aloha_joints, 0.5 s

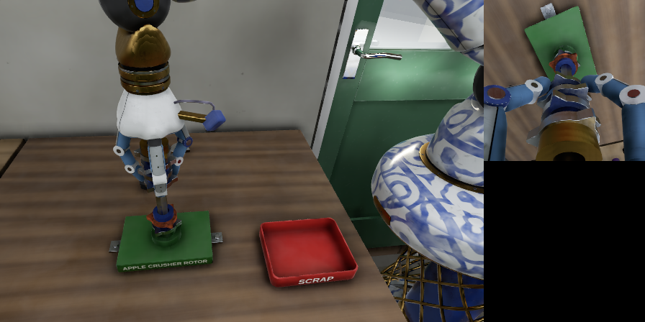R joints 23 49 42 75 -33 67 -18, 621 11 161, 1 1 -100, 77 63 1, 38, tips 0 -25 146, 25 15 146, -22 13 146. Torso joints 569. Base. Camera 562 390 478, -15 -78 -61, -99 14 6
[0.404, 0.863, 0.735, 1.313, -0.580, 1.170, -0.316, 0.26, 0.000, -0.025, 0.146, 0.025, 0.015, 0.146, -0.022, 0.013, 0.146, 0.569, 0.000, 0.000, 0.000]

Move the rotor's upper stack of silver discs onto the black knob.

[0.432, 0.833, 0.745, 1.199, -0.542, 1.296, -0.407, 0.16, 0.000, -0.009, 0.140, 0.005, 0.002, 0.137, -0.003, 0.002, 0.136, 0.569, 0.000, 0.000, 0.000]
